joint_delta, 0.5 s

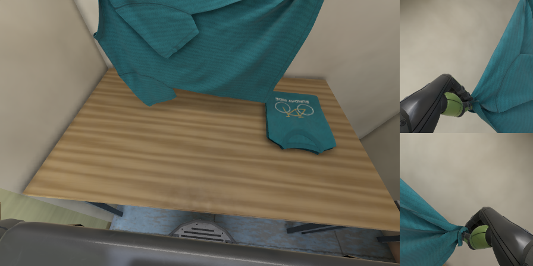R joints 128 46 -103 85 -108 50 -141, 646 -240 548, 54 0 -84, 83 15 53, 0, tips 17 43 123, 17 58 125, 3 49 126, -13 47 122, -27 49 110. L joints 120 53 -91 71 100 -52 -18, 644 324 544, 52 1 -85, -73 53 -44, 0, tips 12 -36 125, 22 -50 126, 3 -53 128, -12 -47 122, -28 -49 109. Torso joints 469. Base. Head 6 54. Camera 97 8 628, 58 6 -82, 10 -100 0

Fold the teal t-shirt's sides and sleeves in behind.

R499489499495497502505500t505539476i503478491m502485492r500500500l500500500 L495502502490507501487499t509451472i496525486m502517490r500500500l500500500 B506527501
